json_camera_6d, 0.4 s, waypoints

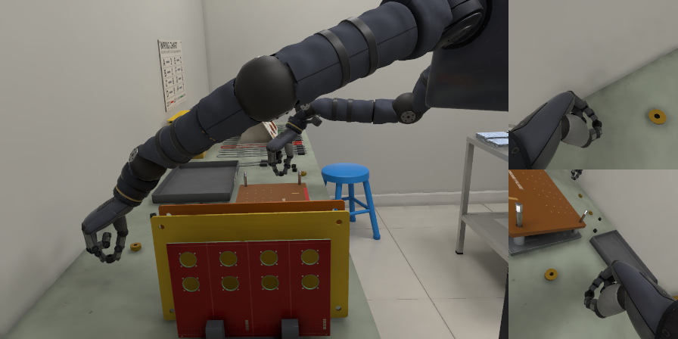R 88 5 1346, 5 95 29, -93 15 -32, 3, tips 15 33 124, 16 60 125, 6 44 70, -10 40 62, -21 40 56. L -299 177 851, 5 96 29, 99 -9 13, 2, tips 15 -35 124, 16 -61 125, 6 -43 72, -10 -40 64, -21 -39 58. Base. Camera 448, -5 -96 -29
{"right": {"position": [0.088, 0.005, 1.346], "rotation": [0.354, 0.256, -0.900, -0.934, 0.151, -0.324], "gripper": 0.003, "thumb": [0.015, 0.033, 0.124], "index": [0.016, 0.060, 0.125], "middle": [0.006, 0.044, 0.070], "ring": [-0.010, 0.040, 0.062], "little": [-0.021, 0.040, 0.056]}, "left": {"position": [-0.299, 0.177, 0.851], "rotation": [-0.151, -0.279, 0.948, 0.987, -0.093, 0.130], "gripper": 0.002, "thumb": [0.015, -0.035, 0.124], "index": [0.016, -0.061, 0.125], "middle": [0.006, -0.043, 0.072], "ring": [-0.010, -0.040, 0.064], "little": [-0.021, -0.039, 0.058]}, "base": [0.000, 0.000, 0.000]}

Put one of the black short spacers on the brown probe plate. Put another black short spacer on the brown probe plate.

{"right": {"position": [0.101, -0.016, 1.275], "rotation": [0.354, 0.254, -0.900, -0.934, 0.153, -0.324], "gripper": 0.000, "thumb": [0.016, 0.051, 0.118], "index": [0.018, 0.043, 0.119], "middle": [0.006, 0.044, 0.066], "ring": [-0.010, 0.041, 0.057], "little": [-0.021, 0.041, 0.053]}, "left": {"position": [-0.238, 0.139, 0.858], "rotation": [-0.215, -0.272, 0.938, 0.975, -0.109, 0.192], "gripper": 0.000, "thumb": [0.017, -0.052, 0.118], "index": [0.019, -0.044, 0.119], "middle": [0.006, -0.044, 0.067], "ring": [-0.010, -0.040, 0.059], "little": [-0.021, -0.039, 0.054]}, "base": [0.000, 0.000, 0.000]}
